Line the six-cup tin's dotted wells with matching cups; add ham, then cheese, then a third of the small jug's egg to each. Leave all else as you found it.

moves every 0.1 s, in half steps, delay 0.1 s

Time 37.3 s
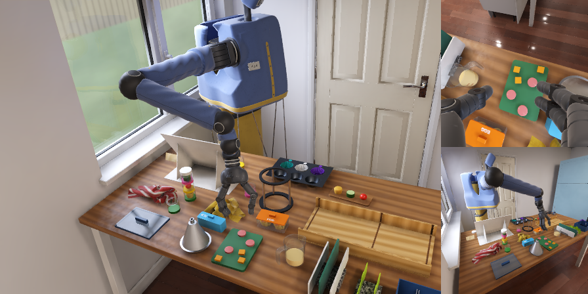C528 R494732552502591458404514526077t500449677i515549678m485549678e401616632

R481504494
R490500499500502500500
hold
R503496503
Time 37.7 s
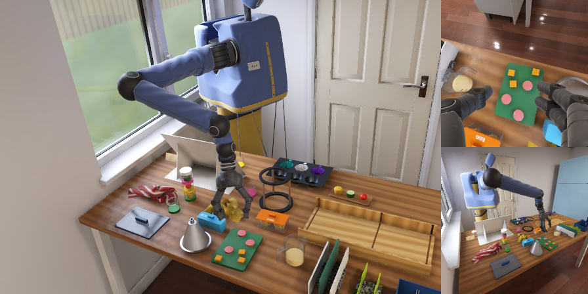C528 R490734551501591458405514528077t500449677i515549678m485549678e399618634

hold
hold
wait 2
R501494503
hold
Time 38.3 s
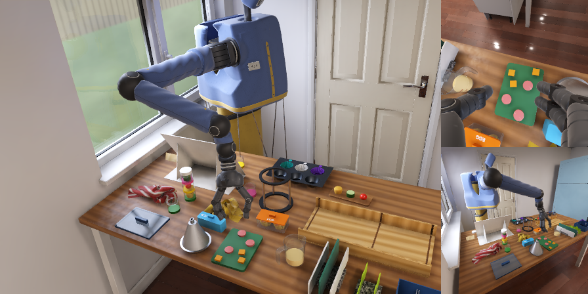C528 R490734550501591458405514528077t500449677i515549678m485549678e399618633

hold
R507506504504500501500t500502500i500498500m500498500
R515518505510498501500t500508492i500490489m500490489
R524530505516498501500t500512486i500488486m500488486
